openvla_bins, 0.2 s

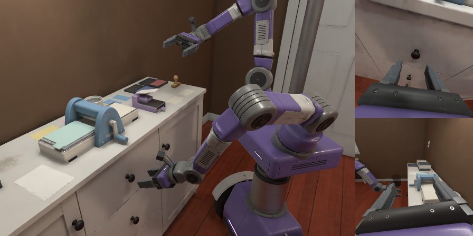R -9 -297 1126, -60 49 -64, -80 -46 39, 94. L -116 227 989, -79 25 56, 44 -42 80, 60. Camera 1352, 0 -89 -47

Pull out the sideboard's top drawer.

128 128 128 128 128 128 255 120 137 137 127 130 126 163
